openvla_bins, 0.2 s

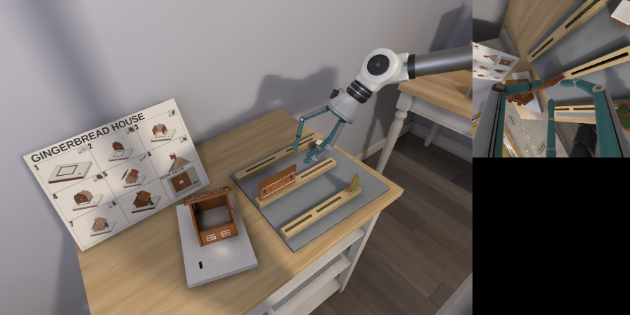R 198 -11 796, -51 71 49, 77 63 -10, 45, tips 0 -29 199, 25 14 199, -25 14 199. Base. Camera 691, -9 -72 -68

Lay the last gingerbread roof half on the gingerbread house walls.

132 130 133 102 136 141 66 128 128 128 128 128 128 128 128 128 128 128 128
